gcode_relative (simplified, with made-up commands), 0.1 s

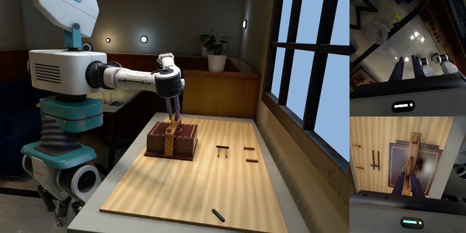R 277 -421 168, 6 -17 -98, -37 91 -18, 23. L 407 294 183, 1 0 -100, -5 -100 0, 28. Base. Camera -767 -1063 519, 82 50 -27, 53 -85 4

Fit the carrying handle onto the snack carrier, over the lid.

T1 G91 G1 X0.0 Y0.0 Z0.0 A0.0 B0.0 C0.0 S31.9
